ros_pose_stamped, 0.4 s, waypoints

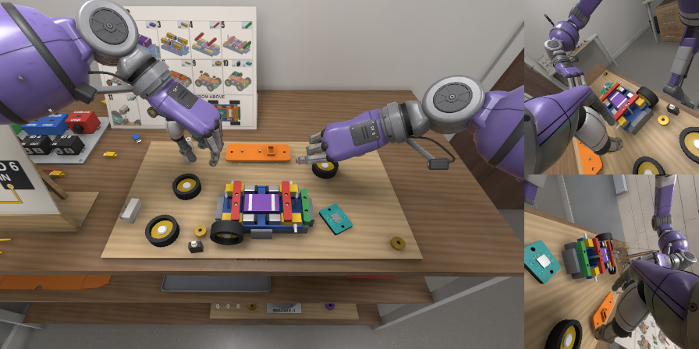R 526 -115 902, 53 33 -78, -41 91 11, 47, tips 15 4 124, 15 89 125, 6 44 74, -10 40 66. L 490 112 931, 0 0 -100, 26 96 0, 14, tips 16 -26 125, 15 -67 126, 7 -43 74, -10 -40 66. Base. Head 0 50. Camera 179 0 1255, 64 0 -77, 0 -100 0
right_pose: {position: {x: 0.5261, y: -0.1145, z: 0.9022}, orientation: {x: -0.182, y: 0.925, z: 0.119, w: 0.311}}
right_gripper: {position: 0.0468}
right_thumb: {thumb_x: 0.0154, thumb_y: 0.0045, thumb_z: 0.1243}
right_index: {index_x: 0.0152, index_y: 0.0889, index_z: 0.1254}
right_middle: {middle_x: 0.0063, middle_y: 0.0437, middle_z: 0.0738}
right_ring: {ring_x: -0.0098, ring_y: 0.0404, ring_z: 0.0656}
left_pose: {position: {x: 0.4903, y: 0.1117, z: 0.9306}, orientation: {x: 0.133, y: 0.991, z: 0.002, w: 0.001}}
left_gripper: {position: 0.0137}
left_thumb: {thumb_x: 0.0156, thumb_y: -0.0263, thumb_z: 0.1248}
left_index: {index_x: 0.0152, index_y: -0.0667, index_z: 0.1257}
left_middle: {middle_x: 0.0065, middle_y: -0.0434, middle_z: 0.0741}
left_ring: {ring_x: -0.0098, ring_y: -0.0403, ring_z: 0.0662}
base: {forward: 0.0000, left: 0.0000, turn_left: 0.000}
head: {pan: 0.001, tilt: 0.873}

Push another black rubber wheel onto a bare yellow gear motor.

right_pose: {position: {x: 0.5605, y: -0.1506, z: 0.8683}, orientation: {x: -0.219, y: 0.843, z: 0.128, w: 0.475}}
right_gripper: {position: 0.0469}
right_thumb: {thumb_x: 0.0155, thumb_y: 0.0043, thumb_z: 0.1243}
right_index: {index_x: 0.0152, index_y: 0.0887, index_z: 0.1254}
right_middle: {middle_x: 0.0063, middle_y: 0.0441, middle_z: 0.0735}
right_ring: {ring_x: -0.0098, ring_y: 0.0405, ring_z: 0.0651}
left_pose: {position: {x: 0.4901, y: 0.1118, z: 0.9314}, orientation: {x: 0.133, y: 0.991, z: 0.002, w: 0.001}}
left_gripper: {position: 0.0134}
left_thumb: {thumb_x: 0.0155, thumb_y: -0.0262, thumb_z: 0.1248}
left_index: {index_x: 0.0150, index_y: -0.0670, index_z: 0.1249}
left_middle: {middle_x: 0.0064, middle_y: -0.0434, middle_z: 0.0742}
left_ring: {ring_x: -0.0098, ring_y: -0.0405, ring_z: 0.0657}
